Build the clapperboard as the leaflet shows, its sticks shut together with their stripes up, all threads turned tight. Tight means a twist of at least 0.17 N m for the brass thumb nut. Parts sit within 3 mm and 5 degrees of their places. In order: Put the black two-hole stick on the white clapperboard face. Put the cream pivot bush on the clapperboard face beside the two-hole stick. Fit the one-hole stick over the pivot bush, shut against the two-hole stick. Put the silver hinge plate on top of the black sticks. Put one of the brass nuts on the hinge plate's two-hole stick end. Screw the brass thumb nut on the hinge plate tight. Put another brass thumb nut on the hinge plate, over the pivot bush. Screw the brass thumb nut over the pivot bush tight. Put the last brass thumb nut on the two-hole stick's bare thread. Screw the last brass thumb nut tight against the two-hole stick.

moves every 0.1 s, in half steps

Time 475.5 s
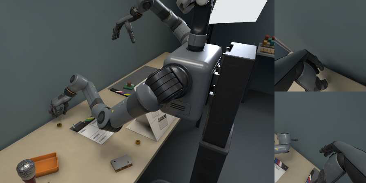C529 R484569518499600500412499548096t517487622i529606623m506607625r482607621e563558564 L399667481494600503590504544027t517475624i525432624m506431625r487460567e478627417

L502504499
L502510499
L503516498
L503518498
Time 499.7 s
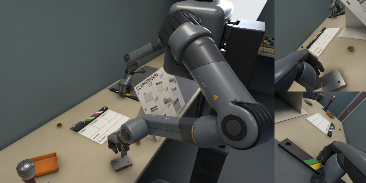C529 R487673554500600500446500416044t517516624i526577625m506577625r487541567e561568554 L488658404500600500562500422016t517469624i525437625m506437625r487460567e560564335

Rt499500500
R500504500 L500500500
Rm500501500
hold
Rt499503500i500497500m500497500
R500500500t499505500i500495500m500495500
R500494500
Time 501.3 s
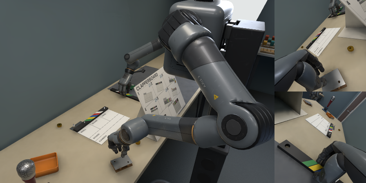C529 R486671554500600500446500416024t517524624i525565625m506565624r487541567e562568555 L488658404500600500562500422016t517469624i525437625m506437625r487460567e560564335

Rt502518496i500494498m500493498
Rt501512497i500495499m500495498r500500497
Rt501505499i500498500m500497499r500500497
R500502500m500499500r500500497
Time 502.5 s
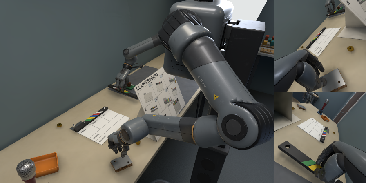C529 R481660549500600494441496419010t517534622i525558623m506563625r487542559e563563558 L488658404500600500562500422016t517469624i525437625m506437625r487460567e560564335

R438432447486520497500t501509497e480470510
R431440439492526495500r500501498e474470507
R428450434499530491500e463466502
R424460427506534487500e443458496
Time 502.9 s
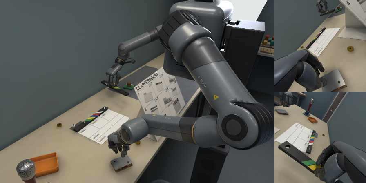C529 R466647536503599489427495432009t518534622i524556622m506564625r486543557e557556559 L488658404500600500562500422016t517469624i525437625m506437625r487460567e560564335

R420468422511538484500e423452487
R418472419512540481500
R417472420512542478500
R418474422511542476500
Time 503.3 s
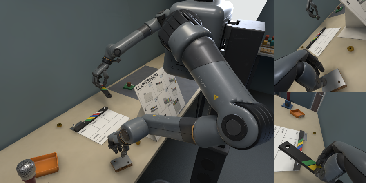C529 R449640519515599495411511456009t518534622i524556622m506564625r486543556e539547554 L488658404500600500562500422016t517469624i525437625m506437625r487460567e560564335

R419476423511542476500
R423480426508542479500
R429488429505544482500e423502416
R452508435505546492500
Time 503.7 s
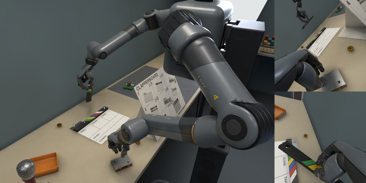C529 R433636503529595493405528486009t518534622i524556622m506564625r486543556e521547537 L488658404500600500562500422016t517469624i525437625m506437625r487460567e560564335

R478528443508550505500
R506552454511552517500
R524568459512552526500
R531572459514548526500
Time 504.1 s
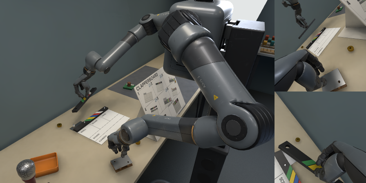C529 R432646493517598492405518524009t518534622i524556622m506564625r486543556e519554531 L488658404500600500562500422016t517469624i525437625m506437625r487460567e560564335

R529564460516546525500
R521546470513536520500
R513530480509522514500
R506520491506512506500
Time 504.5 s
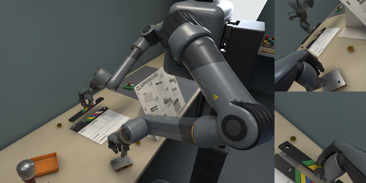C529 R435656486501600499413501549009t518534622i524556622m506564625r486543556e521566525 L488658404500600500562500422016t517469624i525437625m506437625r487460567e560564335

R504512500
R503506501
R501502502
hold
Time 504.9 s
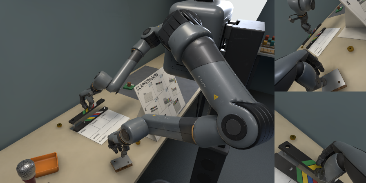C529 R436658486500600500414500551009t518534622i524556622m506564625r486543556e521567523 L488658404500600500562500422016t517469624i525437625m506437625r487460567e560564335

hold
R500502500
R500504500500498504500
R503510501501498509500
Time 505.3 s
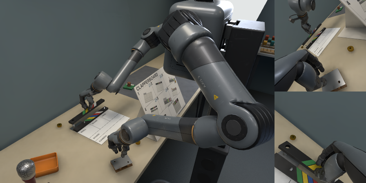C529 R436658486499600500413499550009t518534622i524556622m506564625r486543556e522568523 L488658404500600500562500422016t517469624i525437625m506437625r487460567e560564335

R503514501501498509500
R503518501501498509500
R502518499501498509500e504510495
R502518499e503508493
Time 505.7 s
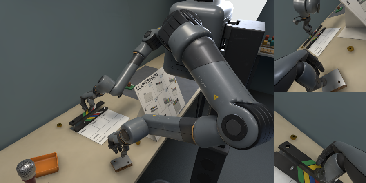C529 R436662486492600501413493549009t518534622i524556622m506564625r486543556e523570523 L488658404500600500562500422016t517469624i525437625m506437625r487460567e560564335

R501514497499500503500e502508492
R502512499e500506493
R500508500
R500504500
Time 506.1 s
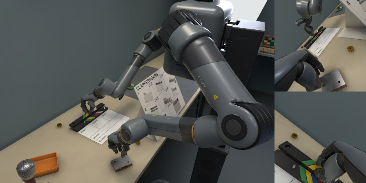C529 R436665486491600500413492549009t518534622i524556622m506564625r486543556e523572521 L488658404500600500562500422016t517469624i525437625m506437625r487460567e560564335

R500502500
hold
hold
hold
R501500502
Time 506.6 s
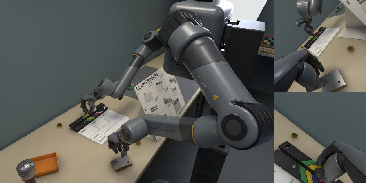C529 R436665486491600500413492549009t518534622i524556622m506564625r486543556e523572521 L488658404500600500562500422016t517469624i525437625m506437625r487460567e560564335

R501502502
R501504502
R500504500
R500504500
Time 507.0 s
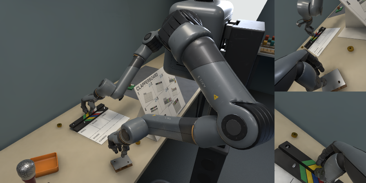C529 R436666486491600500413492549009t518534622i524556622m506564625r486543556e524572521 L488658404500600500562500422016t517469624i525437625m506437625r487460567e560564335

R500506500
R500506500
R500508500
R500508500
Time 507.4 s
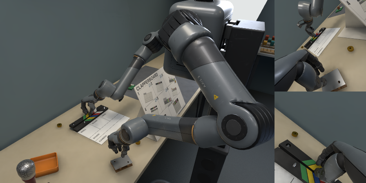C529 R436668486491600500413492549009t518534622i524556622m506564625r486543556e524573520 L488658404500600500562500422016t517469624i525437625m506437625r487460567e560564335

R502506499
R501502502501502502500
hold
R500502500
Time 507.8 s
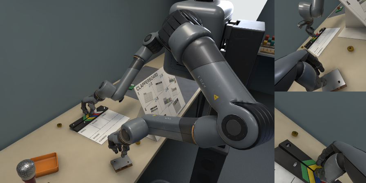C529 R436668486490600501414491549009t517534622i524556622m506564625r486543556e524574519 L488658404500600500562500422016t517469624i525437625m506437625r487460567e560564335

hold
hold
R499502503
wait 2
R498502501
R497502499
hold
R501502497
hold
R503502498
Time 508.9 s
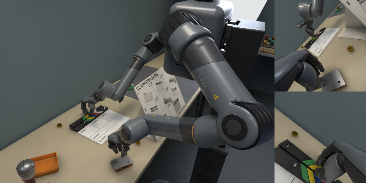C529 R436668486490600501414491550009t517535622i524556622m506564625r486543556e524574519 L488658404500600500562500422016t517469624i525437625m506437625r487460567e560564335

hold
R503502501
R502502503
R500502504
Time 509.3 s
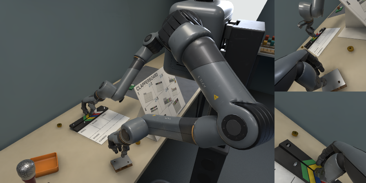C529 R436668486490600501414491549009t518535622i524556622m506564625r486543556e524574519 L488658404500600500562500422016t517469624i525437625m506437625r487460567e560564335

hold
R498502504
R497502502
hold
R500502500
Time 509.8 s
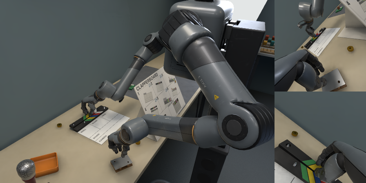C529 R436668486490600501414491549009t517535622i524556622m506564625r486543556e524574519 L488658404500600500562500422016t517469624i525437625m506437625r487460567e560564335

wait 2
Rt501506498i500501501m500493497r500500501
Rt500499500i501507502m500499499r500498504
Rt500490501i501513502m500505499r500498508
Rt499487502i501514502m500507500r500500507
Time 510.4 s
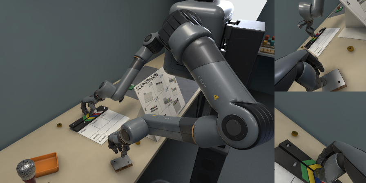C529 R436668486490600501414491549017t517531622i525564624m506566624r487541562e524574519 L488658404500600500562500422016t517469624i525437625m506437625r487460567e560564335

Rt499486502i501513501m500508500r500500506
Ri501506500m500504500r500499504
Rt500493501i500501500
Rt500494500
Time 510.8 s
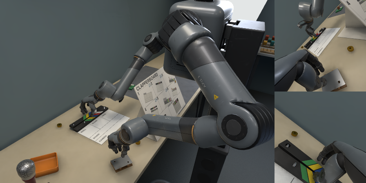C529 R436668486490600501414491550032t517524623i526572624m506572624r487540567e524574519 L488658404500600500562500422016t517469624i525437625m506437625r487460567e560564335

hold
Rt500495500
Rt499496501
hold
R502500499
R502498499
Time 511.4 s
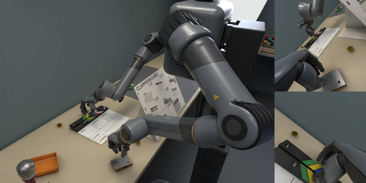C529 R436668486490600501414491550035t517520624i526572625m506572624r487540567e524574519 L488658404500600500562500422016t517469624i525437625m506437625r487460567e560564335

R500494500
R498488501
R500482500t500502500
R501478497t500503499
